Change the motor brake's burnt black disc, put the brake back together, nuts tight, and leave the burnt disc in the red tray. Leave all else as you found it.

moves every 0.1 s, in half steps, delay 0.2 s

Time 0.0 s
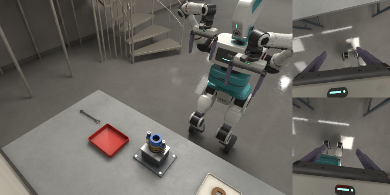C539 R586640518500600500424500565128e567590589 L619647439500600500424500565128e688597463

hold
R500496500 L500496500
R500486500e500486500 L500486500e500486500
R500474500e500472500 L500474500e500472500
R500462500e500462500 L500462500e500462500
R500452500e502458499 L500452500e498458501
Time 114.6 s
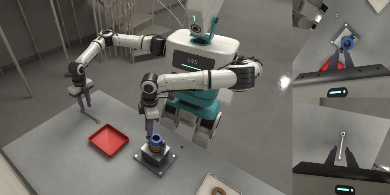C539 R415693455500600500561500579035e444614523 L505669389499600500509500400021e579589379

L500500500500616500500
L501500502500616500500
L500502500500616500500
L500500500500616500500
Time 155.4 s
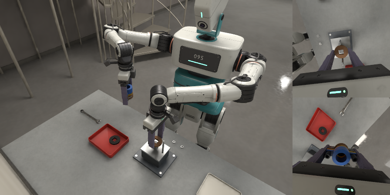C539 R478662442500600500513500599100e452602512 L513678383500600501438500421056e589606386

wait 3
L499504498497500499500
L499510498
L500512500
L502510499
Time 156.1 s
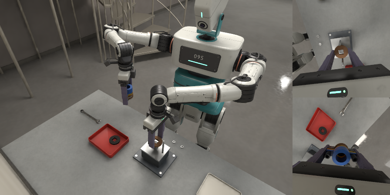C539 R478661442500600500513500599100e452602512 L513678383500600500438500421056e588606386

L502506499
hold
hold
L500514500
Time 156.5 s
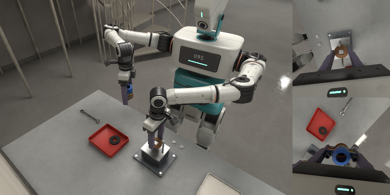C539 R478661442500600500513500599100e452602512 L513680383500600500438500421056e588607386

L500528500
L500532500
L502530499
L502524499
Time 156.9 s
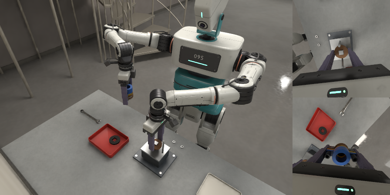C539 R478661442500600500513500599100e452602512 L513684383501600500438500421056e588608386

L500516500500500500512
L500508500
hold
hold
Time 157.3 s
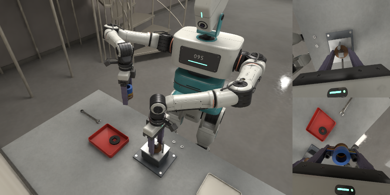C539 R478662442500600500513500599100e452602512 L513689383501600500438500421056e588611386

hold
hold
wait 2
L500474500
R503494497500498500500 L502448499
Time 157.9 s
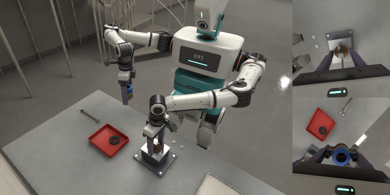C539 R478662442500600500513500599100e452602512 L513689382501600500438500421068e587611386

R515494480500490500500 L503420501
R526494458500478500500 L506408500e508448504
R539494434500468500500 L530412496e533446491
R549494420498460501500 L561430494500500500500
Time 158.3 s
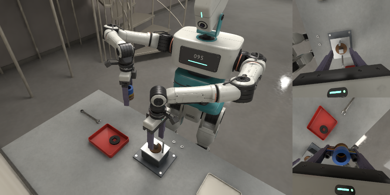C539 R480662439500600500508500600100e453602510 L513676383500600499438500421068e588606386

R553494413498458501500 L589460489
R553494411498456501500 L606486488
R553494411498456501500 L611498491
R553494413498456501500 L611500491
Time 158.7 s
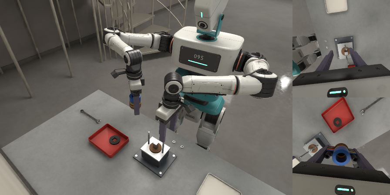C539 R490661421500600500478500598100e456600491 L528664381500600499438499421068e600597381

R553494413498456501500e551496413 L613500490
R553494413498456501500e559492417 L613502490
R553494413498456501500 L606502490
R550494416498458501500 L598502491
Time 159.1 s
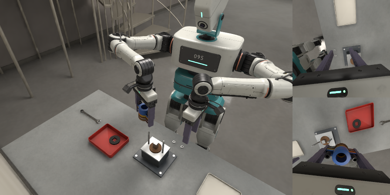C539 R502662402500600500447500585100e466599471 L552664379499600499438499421068e625596375

R540500430498464501500 L580500492e575502509
R529508448498472501500 L558500496
R514520472498484501500 L529500499
R503524489498496501500
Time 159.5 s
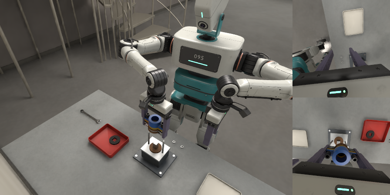C539 R513663386500600501424500566100e480600455 L571664377499600499438499421068e645597376

R499516498
L501500502
L503500501
hold
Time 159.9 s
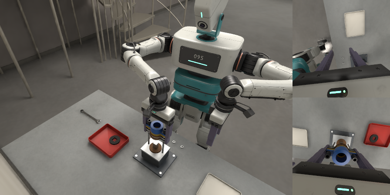C539 R514668383500600500422500562100e484603452 L573664376500600499438500421068e648598376

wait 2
R498494501
hold
R498494501
hold
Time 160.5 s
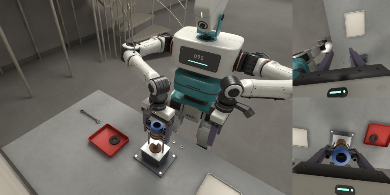C539 R514668383500600500422500562100e484603452 L573664376500600499438500421068e648598376

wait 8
R503494501
hold
hold
hold
R500496500
R500500500
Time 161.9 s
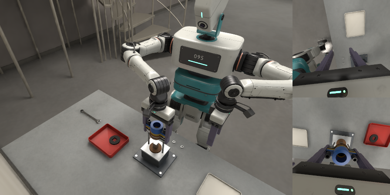C539 R514668383500600500422500562100e483603452 L573664376500600499438500421068e648598376

R500506500
R501506502
R501506502
R500506500
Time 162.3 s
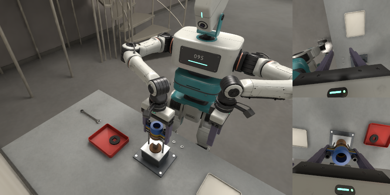C539 R513669383500600500422500562100e483604452 L573664376500600499438500421068e648598376

R500506500
R500504500
R501504502
R501506502
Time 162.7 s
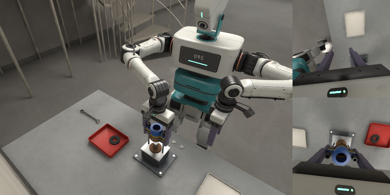C539 R513671383500600500422500562100e483605452 L573664376500600499438500421068e648598376

R501506502
R500504500
R500504500
R502506499
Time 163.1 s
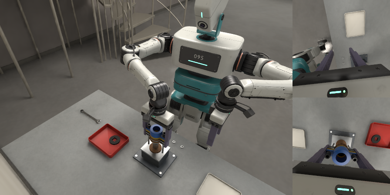C539 R513674383500600500422500562100e483606452 L573664376500600499438500421068e648598376

R503506501
R501506502
R500506500
R500506500
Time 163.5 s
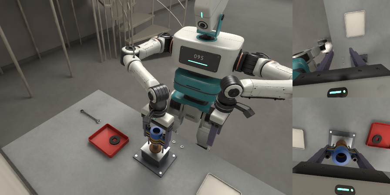C539 R514676383500600500422500562100e483607452 L573664376500600499438500421068e648598376

R501504502
R501504502
R500506500
R500506500
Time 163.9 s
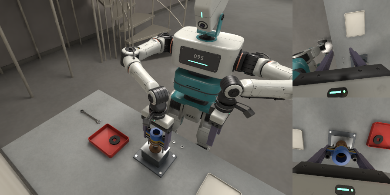C539 R514679383500600500422500562100e483609452 L573664376500600499438500421068e648598376

R500506500
R501504502
R501504502
R500506500
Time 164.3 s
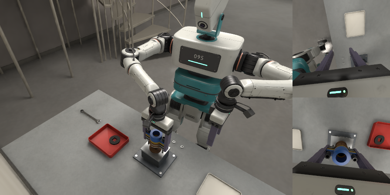C539 R513681383500600500422500562100e483610451 L573664376500600499438500421068e648598376

R500506500
R500506500
R500506500
R501506502
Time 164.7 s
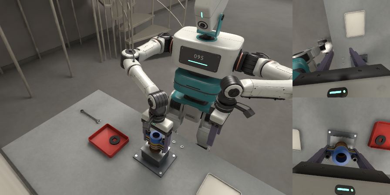C539 R513684383500600500422500562100e483611451 L573664376500600499438500421068e648598376

R503504501
R500504500
R500506500
R500506500
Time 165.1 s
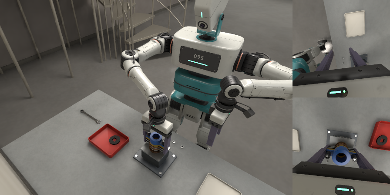C539 R514686383500600500422500563100e483612451 L573664376500600499438500421068e648598376

R501502502
hold
hold
R500494500500500500516
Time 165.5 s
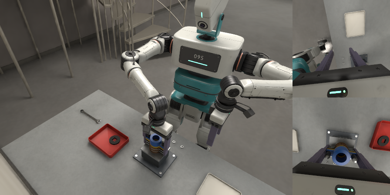C539 R513689383500600500422500562100e483614451 L573664376500600499438500421068e648598376

R500500500
hold
hold
hold
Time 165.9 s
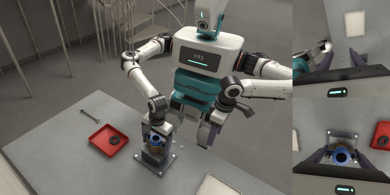C539 R513688383500600500422500562116e483614451 L573664377500600499438500421068e648598376

R500484500
R501458502
R501426502
R499400504
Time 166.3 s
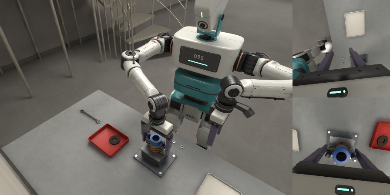C539 R513686383500600500422500562116e483613451 L573664377500600499438500421068e648598376

R489406529
R474436568 L500500500500500500460
R461468597 L487500511500494500500
R456488609e424488589 L467500528500484500500
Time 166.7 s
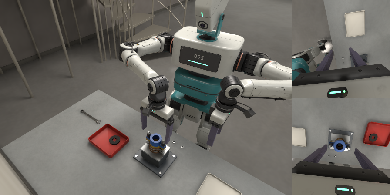C539 R512667387500600499422500562116e481604454 L574664376500600500438500421068e648598376

R456500614e430494595 L446498546500474500500
R456502614e438502599 L427498560500464500500
R456502614e447504602 L416500570500460500500
R456502614 L413502573500458500500
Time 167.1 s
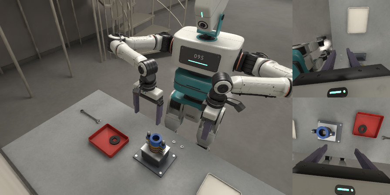C539 R503664411500600499422500562116e465601473 L565664384500600500451500413034e641596375

R458502613 L416514572501452502500
R458502609 L421532566501446502500
R466502594 L441564549501446502500e425508515
R473502572 L463592529501448502500e449526506
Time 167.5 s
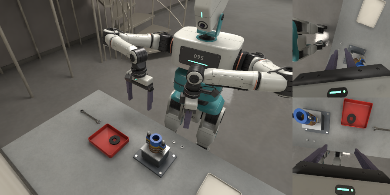C539 R493664435500600499422501562116e454602496 L546666399501600500483500401028e620592377

R485502543 L485606511501452502500
L497608503501456502500
L500592500499464503500
L502570499499474503500
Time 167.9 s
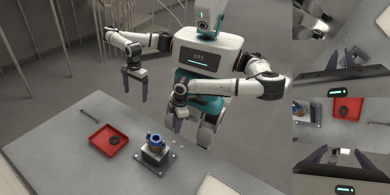C539 R488664448500600499422500562116e452605513 L539686405501600500521500402028e607598379

L502540499500484500500
L500516500
hold
hold
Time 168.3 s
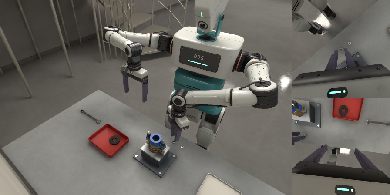C539 R488664448500600500422500562116e452605513 L539699405501600500538500407028e604605378

hold
hold
hold
R498500501 L499500498
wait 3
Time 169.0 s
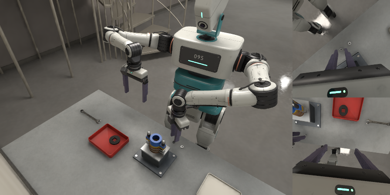C539 R488664448500600500422500562116e452605513 L539699405501600500537500407028e604606378

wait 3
L498518501499508503500
L499536503499516503500
L501542502501512502500
L500536500
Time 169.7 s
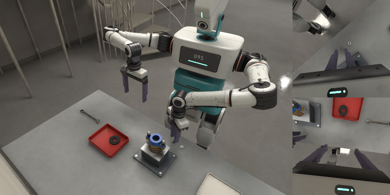C539 R488664448500600500422500562116e452605513 L539702405500600500534500406028e604607378

L500522500
hold
hold
L500498500500500500472
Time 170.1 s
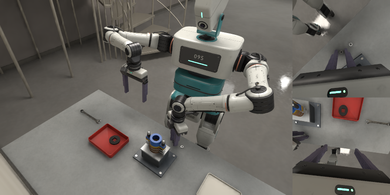C539 R488664448500600500422500562116e452605513 L539708405500600500530500405028e603611378

hold
hold
hold
hold
hold
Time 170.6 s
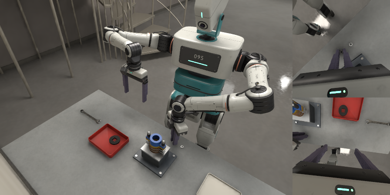C539 R488664448500600500422500562116e452605513 L539708405500600500530500405012e603611378

hold
hold
L500476500
L500446500500492500500
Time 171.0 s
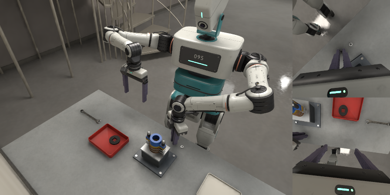C539 R488664448500600500422500562116e452605513 L539708405500600500530500405012e603611378

R500500500 L500420500500456500500
L500406500500416500500e511436507
L500398500500398500500
L500396500501394497500
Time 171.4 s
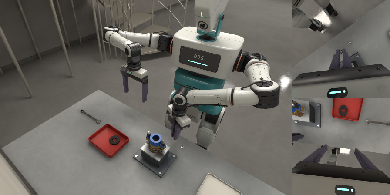C539 R488664448500600500422500562116e452605513 L539695405499600500551500414012e605605378

L493402498501394497500
L482412491500394500500
L467430484500394500500
L450450477502392499500
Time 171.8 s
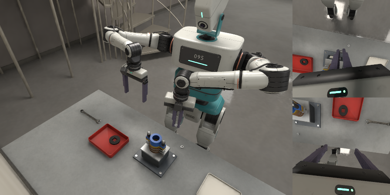C539 R488665448500600500422500562116e452605513 L538673405500600499597500477012e608591380

L430472468502392499500
L417488458500394500500
L409498454498396501500
L407502455498398501500
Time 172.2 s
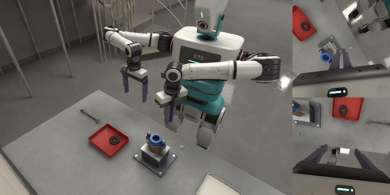C539 R488665448500600500422500562116e452605513 L526663399501600501584499555012e601584386

L422508463498414501500
L442514473496438501500
L469522483496466501500
L489526493
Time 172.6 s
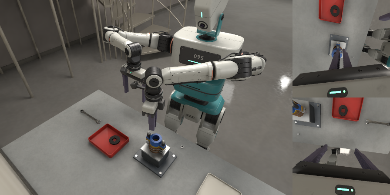C539 R488665448500600500422500562116e452605513 L508664390501600501530499596012e583589395

L499524498
L502518499
L500510500
hold
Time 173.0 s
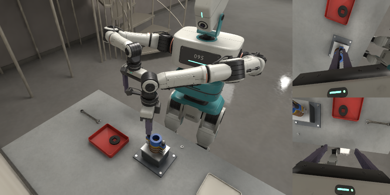C539 R488664448500600500422500562116e452605513 L505669389501600500520500598012e579593397

hold
L500504500500548500500
L500504500500594500500
L500504500500612500500
L500504500500614500500
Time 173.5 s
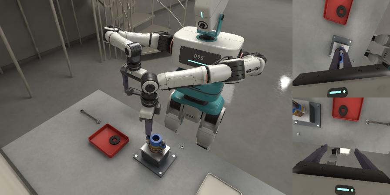C539 R488665448500600500422500562116e452605513 L505669389500600499533500594012e579593397

L500504500500616500500
L500504500500616500500
L500502500500616500500
L500502500500614500500
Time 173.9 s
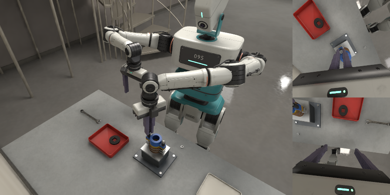C539 R488665448500600500422500562116e452605513 L505669389500600499593500538012e580596395

L500502500500614500500e497506497
L500502500500614500500
L498502501500614500500
L498502501500614500500
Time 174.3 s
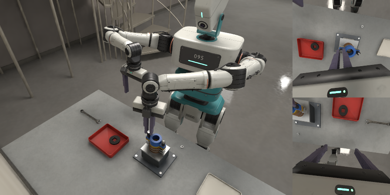C539 R488664448500600500422500562116e452605513 L505669389500600499589500455012e581598394

L498502501500612500500
L498502501500612500500
L498502501500614500500
L498502501500614500500
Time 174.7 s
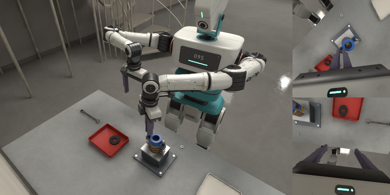C539 R488664448500600500422500562116e452605513 L506669389500600500524500403012e581600393

L498502501500614500500
L498502501500612500500
L498502501500612500500
L498502501500614500500
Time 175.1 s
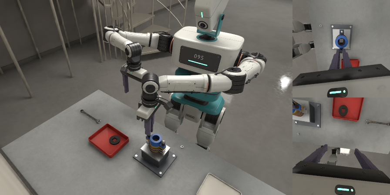C539 R488664448500600500422500562116e452605513 L505669389500600500443500418012e581602392

L498502501502614499500
L498500501502612499500
L500500500500612500500
L500500500500614500500
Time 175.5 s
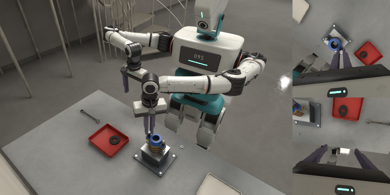C539 R488664448500600500422500562116e452605513 L505669389500600500401500489012e581604392

L500500500500614500500
L500500500500606500510
L500500500500566500509
hold
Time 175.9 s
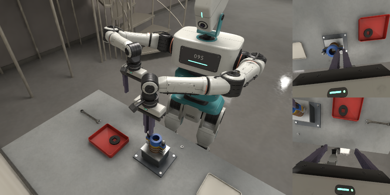C539 R488665448500600500422500562116e452605513 L505669389500600500426500568012e580605392

hold
L500500500500500500500
hold
hold
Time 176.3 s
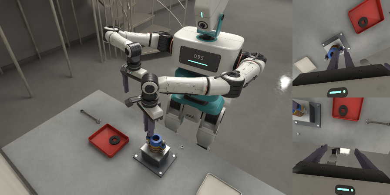C539 R488664448500600500422500562116e452605513 L505669389500600500449500586021e580605392

hold
L500500500500452500500
L500500500500402500500e503486501
L500500500500384500500
L500500500500384500500
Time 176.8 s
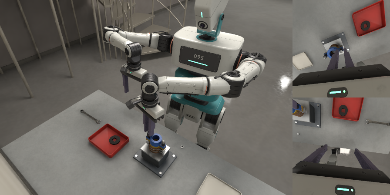C539 R488665448500600500422500562116e452605513 L505669389500600500430500571021e580605392

L500500500500386500500
L500500500500384500500
L500500500500384500500
L500500500500384500500
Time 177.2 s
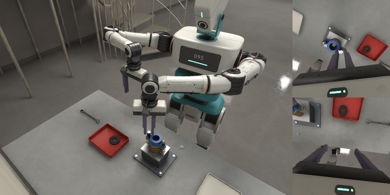C539 R488665448500600500422500562116e452605513 L505669389500600500400500492021e580603393

L500500500500384500500
L500500500500384500500
L498500501500384500500
L500500500500384500500
